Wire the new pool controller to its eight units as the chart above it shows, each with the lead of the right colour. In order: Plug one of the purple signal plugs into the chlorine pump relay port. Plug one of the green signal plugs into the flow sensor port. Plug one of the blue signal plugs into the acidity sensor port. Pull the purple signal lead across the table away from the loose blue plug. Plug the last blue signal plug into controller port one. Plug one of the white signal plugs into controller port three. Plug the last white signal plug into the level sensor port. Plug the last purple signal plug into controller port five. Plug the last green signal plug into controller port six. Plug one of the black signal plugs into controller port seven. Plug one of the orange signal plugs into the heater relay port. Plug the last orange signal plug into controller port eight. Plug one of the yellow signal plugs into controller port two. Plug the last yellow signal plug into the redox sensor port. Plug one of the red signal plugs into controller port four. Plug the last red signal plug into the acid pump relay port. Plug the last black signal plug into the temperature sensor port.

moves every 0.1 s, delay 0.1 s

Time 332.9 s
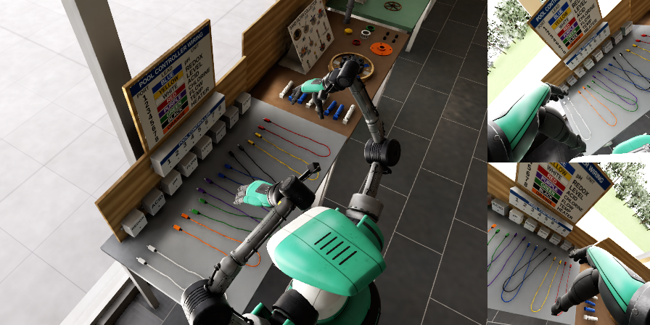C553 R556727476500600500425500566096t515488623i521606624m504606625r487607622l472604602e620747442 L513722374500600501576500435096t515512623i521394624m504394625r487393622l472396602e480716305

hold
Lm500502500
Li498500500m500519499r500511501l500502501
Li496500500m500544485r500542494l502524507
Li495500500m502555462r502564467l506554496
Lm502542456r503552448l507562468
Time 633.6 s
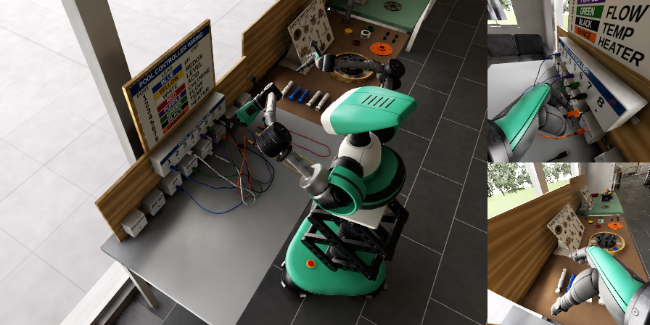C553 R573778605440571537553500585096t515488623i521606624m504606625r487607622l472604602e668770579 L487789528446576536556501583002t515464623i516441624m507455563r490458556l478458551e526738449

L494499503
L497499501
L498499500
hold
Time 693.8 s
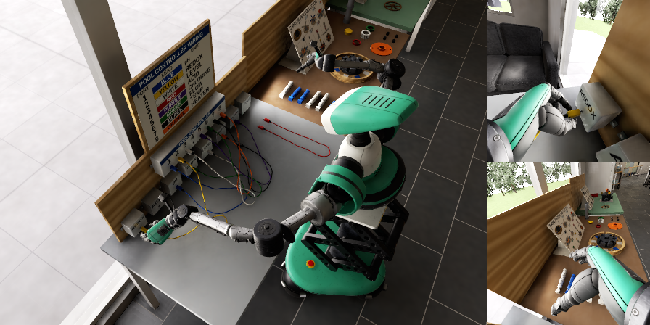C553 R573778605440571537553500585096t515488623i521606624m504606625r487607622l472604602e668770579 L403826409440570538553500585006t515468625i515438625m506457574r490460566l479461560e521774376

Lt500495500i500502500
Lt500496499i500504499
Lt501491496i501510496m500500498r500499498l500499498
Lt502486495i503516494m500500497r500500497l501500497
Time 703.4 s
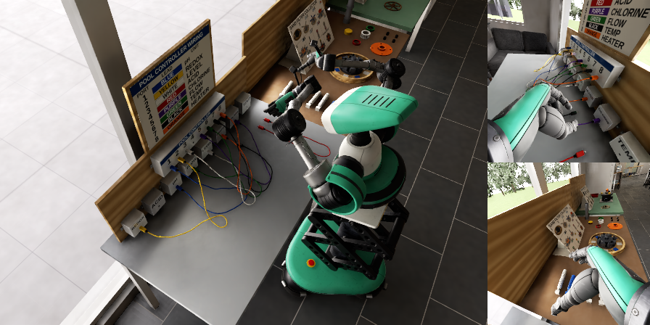C553 R574778606440571537553500585096t515488623i521606624m504606625r487607622l472604602e669770580 L529789543439570538554500584013t515473624i515433625m507456574r490460566l479461559e541743470

B500491500
B500490500
B500490500
B500490500
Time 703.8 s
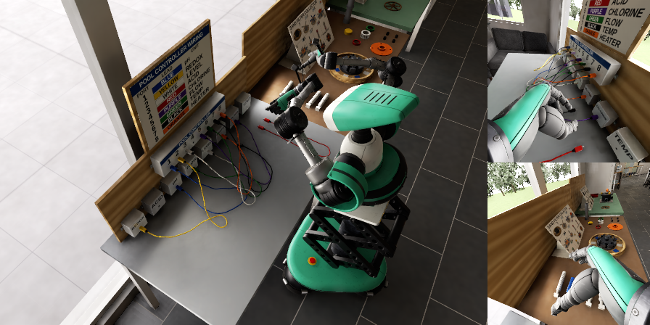C553 R576778610440571537553500585096t515488623i521606624m504606625r487607622l472604602e671770583 L531789547439570538554500584013t515473624i515433625m507456574r490460566l479461559e543743474

B500492500
B500493500
L500499499 B500494500
B500495500
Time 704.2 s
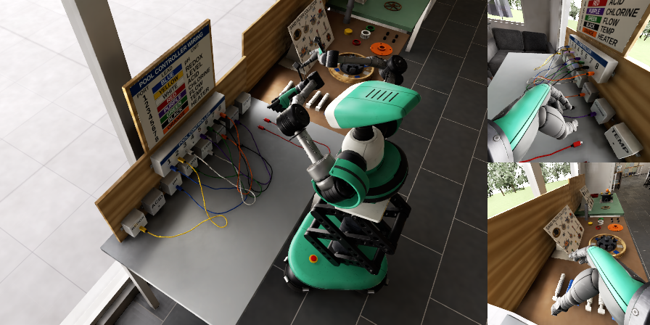C553 R578778613440571537553500585096t515488623i521606624m504606625r487607622l472604602e673770586 L533789550439570538554500584013t515473624i515433625m507456574r490460566l479461559e545743477

hold
hold
hold
hold
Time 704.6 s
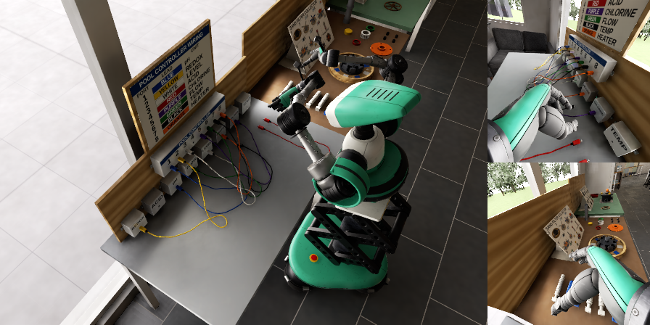C553 R579778614440571537553500585096t515488623i521606624m504606625r487607622l472604602e673770587 L533789551439570538554500584013t515473624i515433625m507456574r490460566l479461559e546743478

hold
hold
hold
hold
hold
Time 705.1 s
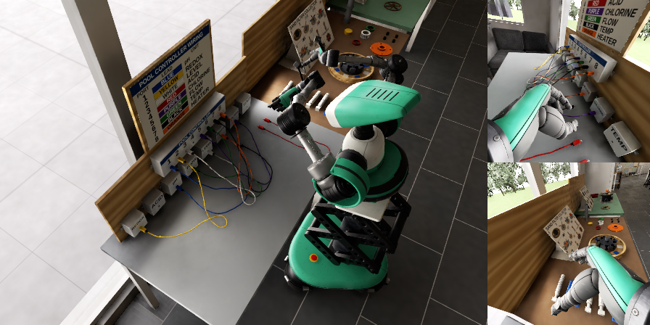C553 R578778613440571537553500585096t515488623i521606624m504606625r487607622l472604602e673770587 L533789551439570538554500584013t515473624i515433625m507456574r490460566l479461559e546743478

hold
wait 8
L500507503500501499500e497508503
L500517506e494517505
L500529510499502497500e493529511
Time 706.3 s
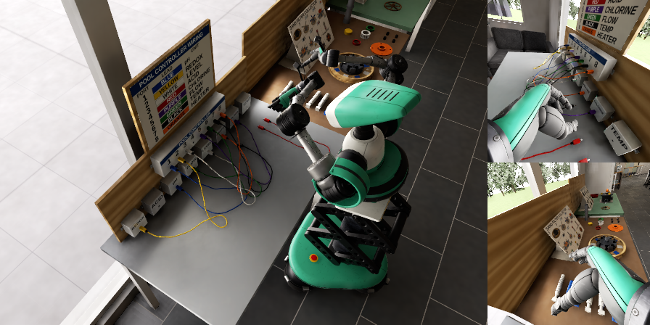C553 R579777613440571537553500585096t515488623i521606624m504606625r487607622l472604602e673770587 L533791551440570539554500584013t515473624i515433625m507456574r490460566l479461559e545744478

Re500500500 L500538514498503496500e492537512
L499543516498504496500e494541511
L500544516499504496500e497543511
L501542512500503497500e497542507
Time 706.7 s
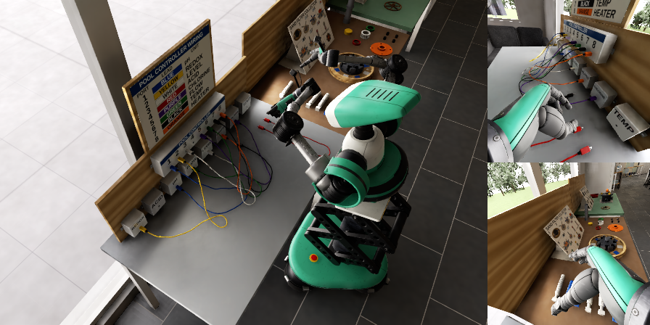C553 R578778613440571537553500585096t515488623i521606624m504606625r487607622l472604602e673770587 L533808557446574539557499582013t515473624i515433625m507456574r490460566l479461559e543759483

L501538507500502498500e499535505
L500532504e500527502
L500525502e500523500
L501518500e500518500
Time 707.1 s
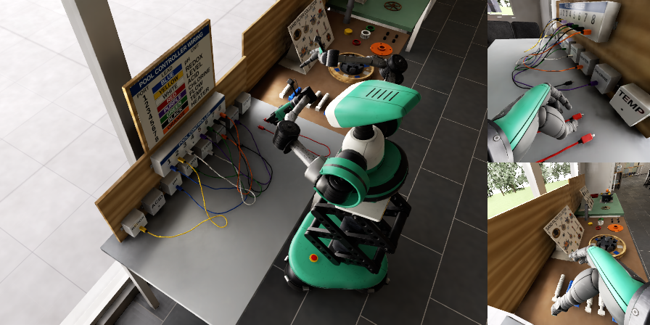C553 R578778613440571537553500585096t515488623i521606624m504606625r487607622l472604602e673770587 L533823560449576539559498581013t515473624i515433625m507456574r490460566l479461559e543774485

L501511500e499512498
L500505500
hold
hold
